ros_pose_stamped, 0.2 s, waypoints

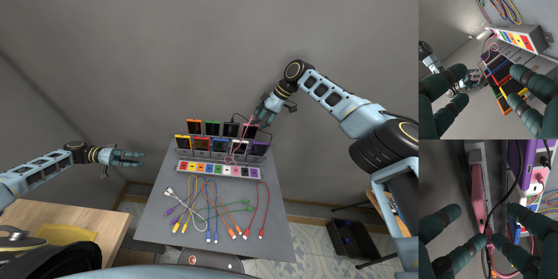R 615 -138 225, -4 36 -93, -99 8 8, 46, tips 19 -35 130, 19 27 131, -19 10 131, -19 -9 130. L 406 333 150, 11 -97 -21, 58 23 -78, 43, tips 19 30 131, 19 -29 131, -19 -30 131, -19 30 131. Base. Camera 132 12 623, 66 8 -75, 13 -99 0
right_pose: {position: {x: 0.6155, y: -0.1377, z: 0.2247}, orientation: {x: -0.660, y: 0.728, z: 0.153, w: 0.107}}
right_gripper: {position: 0.0456}
right_thumb: {thumb_x: 0.0186, thumb_y: -0.0349, thumb_z: 0.1301}
right_index: {index_x: 0.0186, index_y: 0.0268, index_z: 0.1312}
right_middle: {middle_x: -0.0186, middle_y: 0.0105, middle_z: 0.1307}
right_ring: {ring_x: -0.0186, ring_y: -0.0088, ring_z: 0.1303}
left_pose: {position: {x: 0.4063, y: 0.3330, z: 0.1504}, orientation: {x: 0.203, y: 0.750, z: -0.585, w: 0.232}}
left_gripper: {position: 0.0429}
left_thumb: {thumb_x: 0.0185, thumb_y: 0.0297, thumb_z: 0.1311}
left_index: {index_x: 0.0186, index_y: -0.0294, index_z: 0.1310}
left_middle: {middle_x: -0.0186, middle_y: -0.0298, middle_z: 0.1313}
left_ring: {ring_x: -0.0186, ring_y: 0.0296, ring_z: 0.1314}
base: {forward: 0.0000, left: 0.0000, turn_left: 0.000}

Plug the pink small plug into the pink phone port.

right_pose: {position: {x: 0.6170, y: -0.1400, z: 0.2241}, orientation: {x: -0.613, y: 0.770, z: 0.133, w: 0.119}}
right_gripper: {position: 0.0458}
right_thumb: {thumb_x: 0.0186, thumb_y: -0.0343, thumb_z: 0.1300}
right_index: {index_x: 0.0186, index_y: 0.0269, index_z: 0.1311}
right_middle: {middle_x: -0.0186, middle_y: -0.0090, middle_z: 0.1215}
right_ring: {ring_x: -0.0186, ring_y: 0.0105, ring_z: 0.1206}
left_pose: {position: {x: 0.4064, y: 0.3329, z: 0.1504}, orientation: {x: 0.203, y: 0.751, z: -0.585, w: 0.232}}
left_gripper: {position: 0.0432}
left_thumb: {thumb_x: 0.0185, thumb_y: 0.0299, thumb_z: 0.1311}
left_index: {index_x: 0.0186, index_y: -0.0297, index_z: 0.1310}
left_middle: {middle_x: -0.0186, middle_y: -0.0304, middle_z: 0.1306}
left_ring: {ring_x: -0.0186, ring_y: 0.0304, ring_z: 0.1319}
base: {forward: 0.0001, left: 0.0000, turn_left: 0.000}
